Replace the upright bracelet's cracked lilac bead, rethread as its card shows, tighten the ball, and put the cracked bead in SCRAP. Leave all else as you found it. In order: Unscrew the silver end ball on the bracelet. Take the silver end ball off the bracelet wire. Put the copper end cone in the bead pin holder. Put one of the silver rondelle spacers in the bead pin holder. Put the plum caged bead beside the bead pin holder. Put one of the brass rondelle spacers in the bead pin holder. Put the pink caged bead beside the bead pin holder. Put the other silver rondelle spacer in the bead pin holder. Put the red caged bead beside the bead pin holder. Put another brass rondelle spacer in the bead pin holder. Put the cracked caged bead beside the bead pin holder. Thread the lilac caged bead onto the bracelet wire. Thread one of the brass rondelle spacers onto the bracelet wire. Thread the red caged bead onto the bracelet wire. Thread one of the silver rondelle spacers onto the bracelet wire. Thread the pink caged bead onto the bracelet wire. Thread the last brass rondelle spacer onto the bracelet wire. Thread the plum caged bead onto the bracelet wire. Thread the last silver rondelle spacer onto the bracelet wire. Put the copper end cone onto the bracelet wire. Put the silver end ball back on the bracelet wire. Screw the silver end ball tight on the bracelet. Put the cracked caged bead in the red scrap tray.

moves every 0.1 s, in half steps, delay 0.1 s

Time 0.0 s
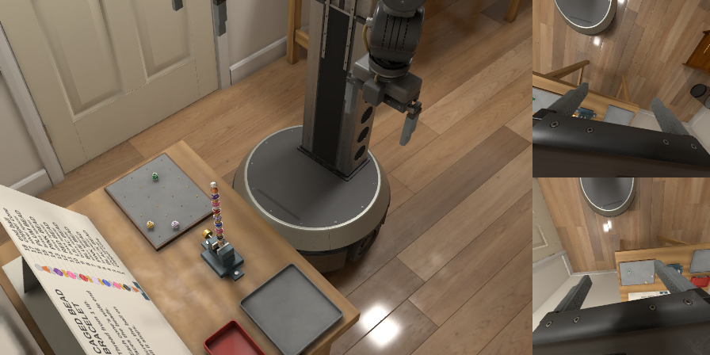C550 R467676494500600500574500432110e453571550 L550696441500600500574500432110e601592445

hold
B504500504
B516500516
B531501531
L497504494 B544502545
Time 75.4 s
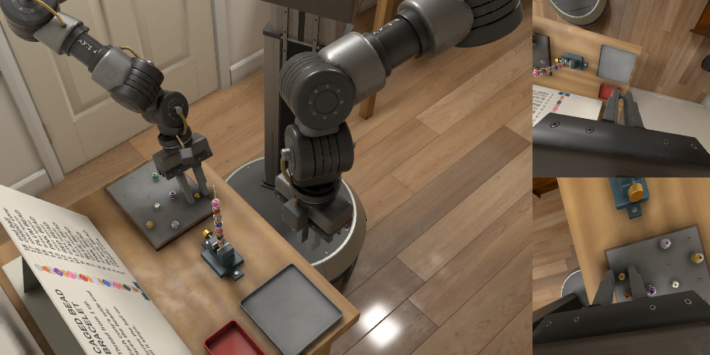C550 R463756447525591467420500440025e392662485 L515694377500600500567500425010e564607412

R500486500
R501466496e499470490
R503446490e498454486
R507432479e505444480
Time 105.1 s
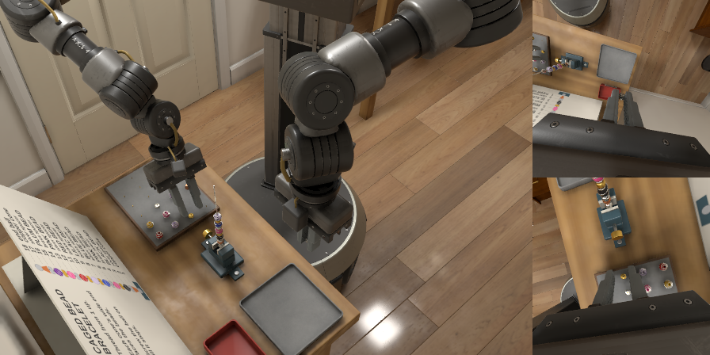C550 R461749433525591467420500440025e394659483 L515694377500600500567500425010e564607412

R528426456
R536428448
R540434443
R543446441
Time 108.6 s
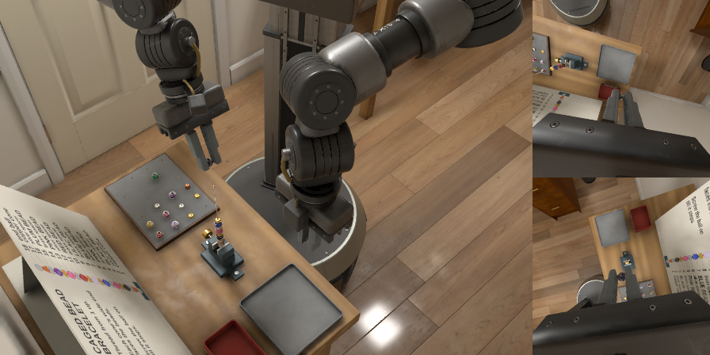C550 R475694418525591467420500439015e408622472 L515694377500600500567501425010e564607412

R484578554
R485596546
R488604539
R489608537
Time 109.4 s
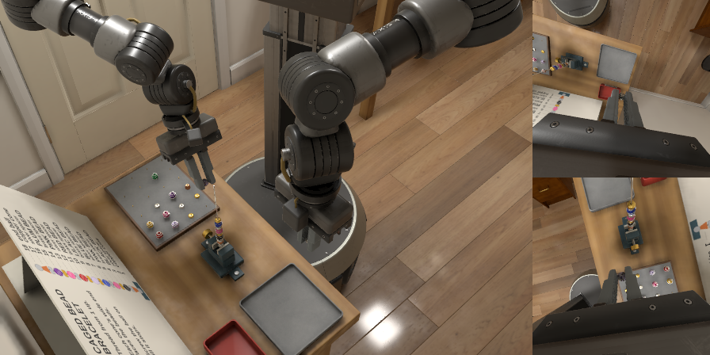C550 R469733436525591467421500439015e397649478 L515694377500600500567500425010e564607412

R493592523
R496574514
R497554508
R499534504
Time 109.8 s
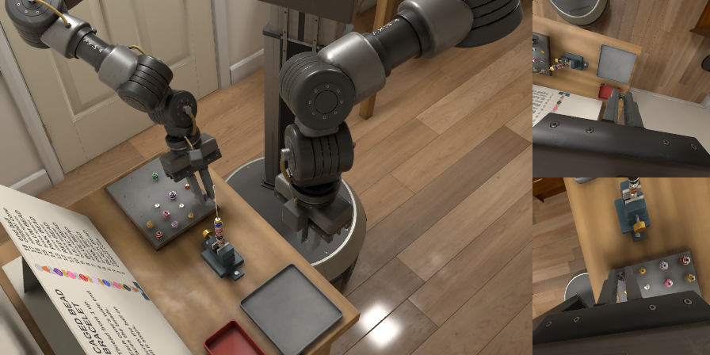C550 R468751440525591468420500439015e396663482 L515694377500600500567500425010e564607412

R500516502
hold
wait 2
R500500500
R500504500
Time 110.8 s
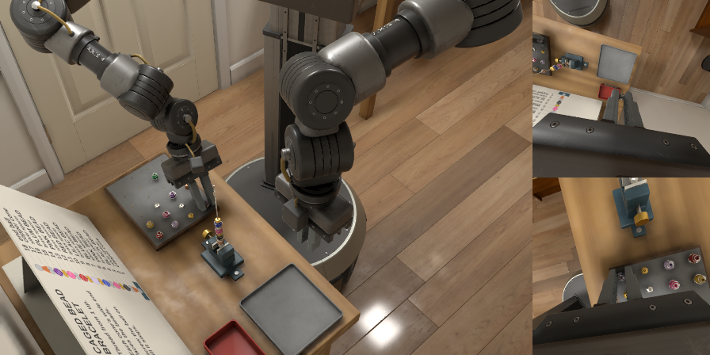C550 R468755440525591468421500439015e397667484 L515694377500600500567500425010e564607412

hold
R500502500
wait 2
R500502500500500500510
hold
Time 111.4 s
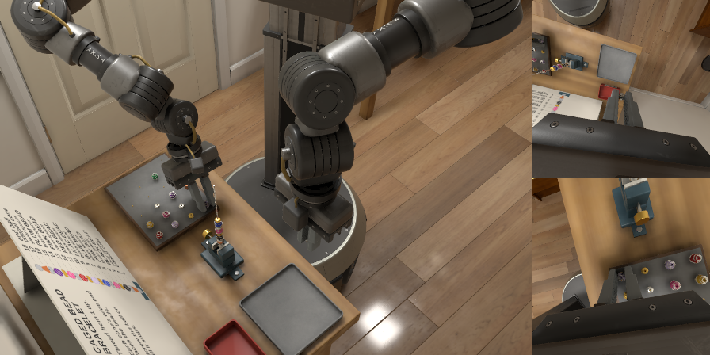C550 R468756440525591467420500439015e397668484 L515694377500600500567500425010e564607412

hold
hold
R500492500
R500484500
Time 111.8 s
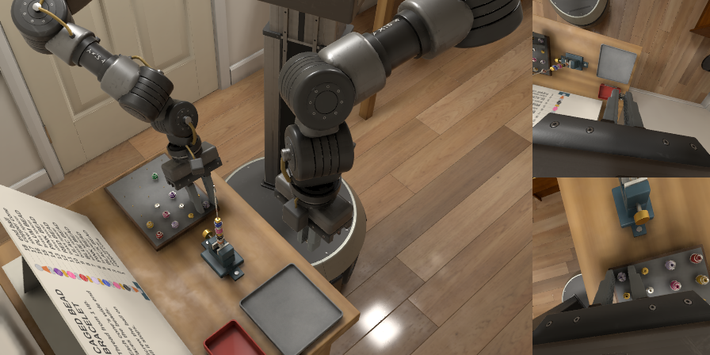C550 R468756440525591468420500439025e397668484 L515694377500600500567500425010e564607412

R498472500
R496462497
R486462488
R469476473
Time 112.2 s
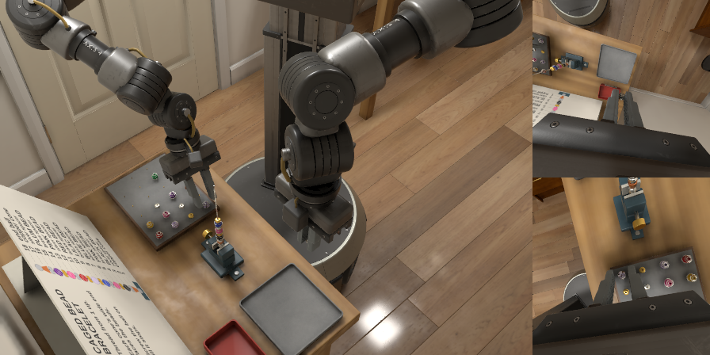C550 R468751440525591468421500439025e396665483 L515694377500600500567500425010e564607412

R453492463
R442500453
R444506454
R455512463
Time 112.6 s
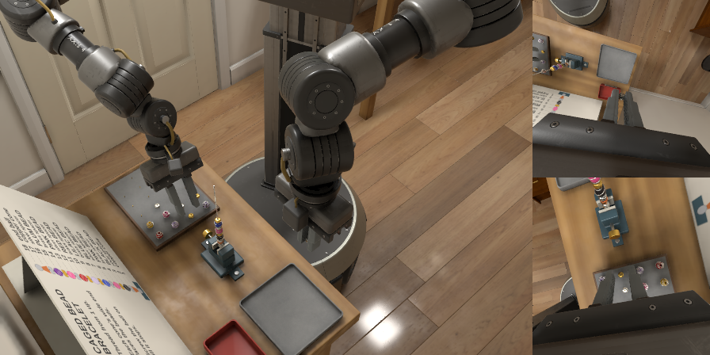C550 R457748431525591468420500439025e392661485 L515694377500600500567500425010e564607412

R475514478
R489510490
R498506498
hold
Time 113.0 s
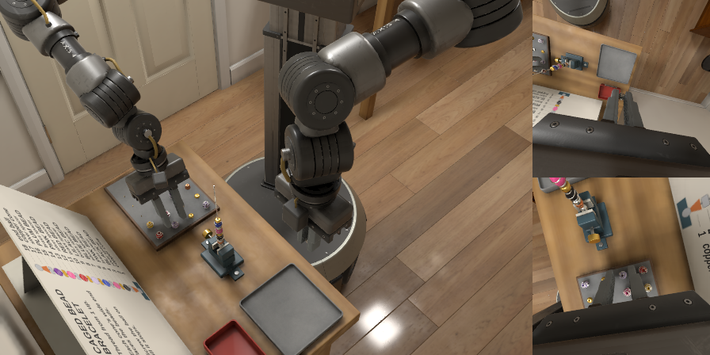C550 R453750427525591468420500439025e391661485 L515694377500600500567500425010e564607412

hold
hold
R498504500
R498512500
R500520500
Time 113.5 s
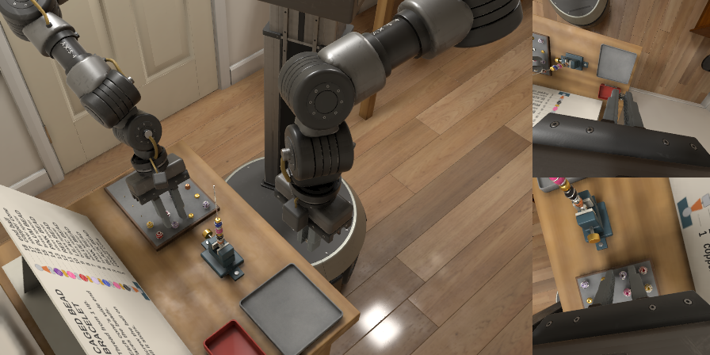C550 R453751427525591467420500439025e391662486 L515694377500600500567500425010e564607412

R500524500e509506495
R500520500e506506497
R500512500
hold
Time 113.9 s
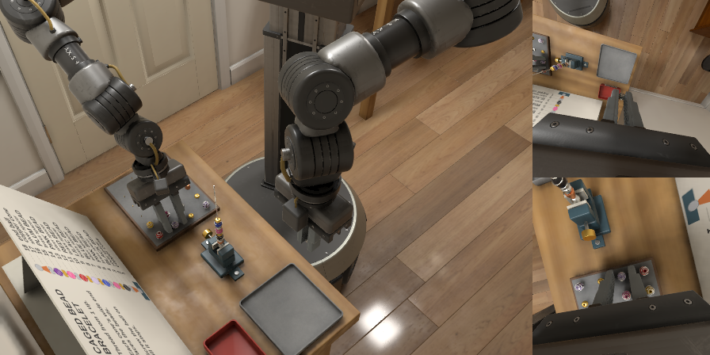C550 R453755427525591468421500439025e393663485 L515694377500600500567500425010e564607412

hold
R500500502500500500485
hold
hold
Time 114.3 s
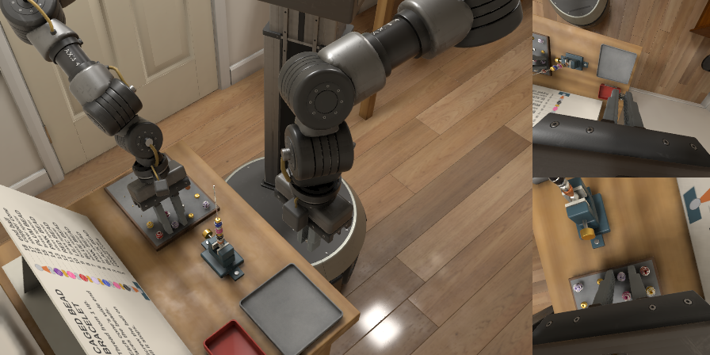C550 R453756427525591468420500439025e393664485 L515694377500600500567500425010e564607412

hold
hold
hold
R500498500500500500495
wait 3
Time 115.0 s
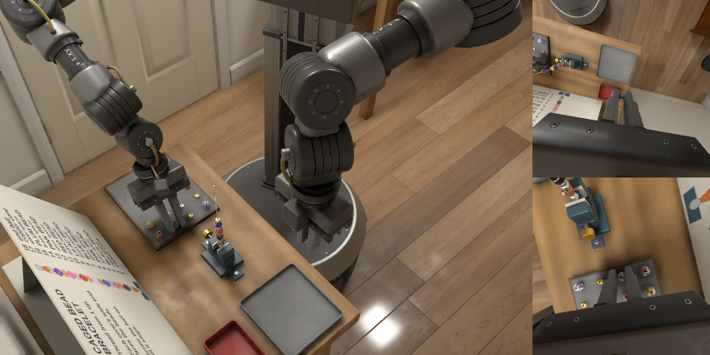C550 R453756427525591468420500439015e393664485 L515694377500600500567500425010e564607412

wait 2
R500490500
R502474500
R505444497
R509418495
R514400488
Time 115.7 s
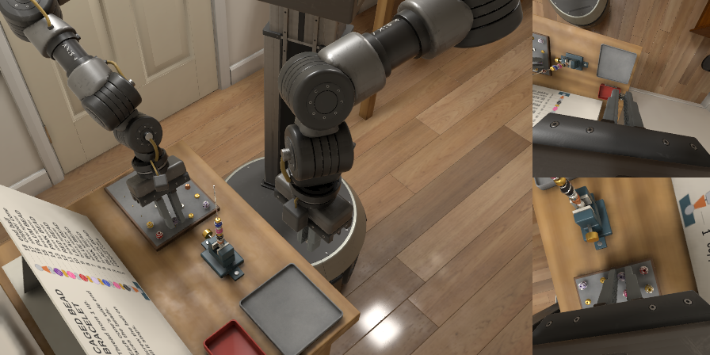C550 R453752427525591468420500439015e392661485 L515694377500600500567500425010e564607412

R520398487
R527396482
R529394480
R531390478
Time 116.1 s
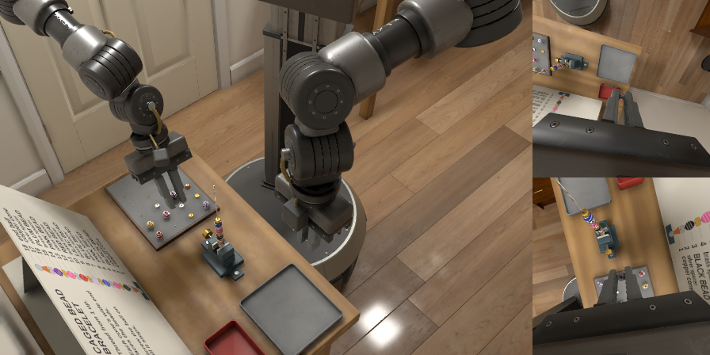C550 R456732425525591467420500439015e392647481 L515694377500600500567500425010e564607412

R531390478
R534396476
R538404473
R545422466e554438473
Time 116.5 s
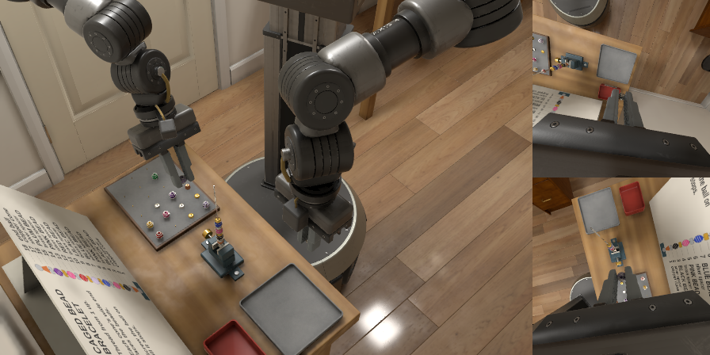C550 R463707420525591467420500439015e397632477 L515694377500600500567500425010e564607412

R552442463
R549468465
R543488470
R529504478
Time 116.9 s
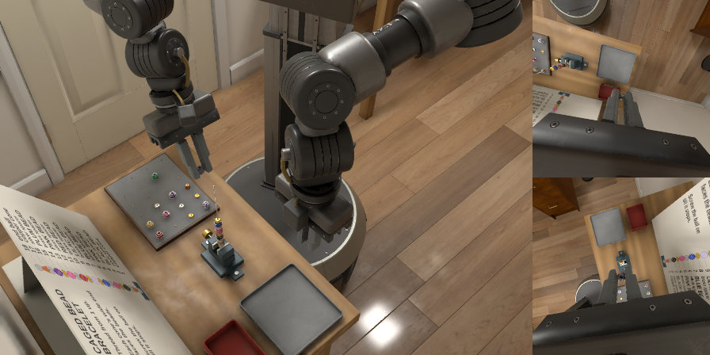C550 R473695413525591468421500439015e408623472 L516694377500600500567500425010e564607412

R518514486
R507514493
R502510498
hold
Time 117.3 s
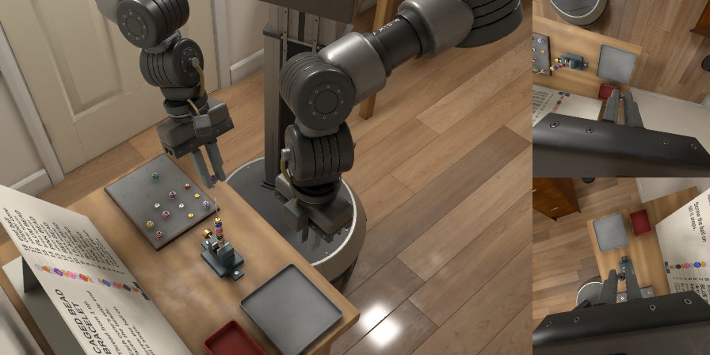C550 R478696409525591468420500439015e413624469 L515694377500600500567500425010e564607412

R500502502
hold
hold
R500502500
R500504500
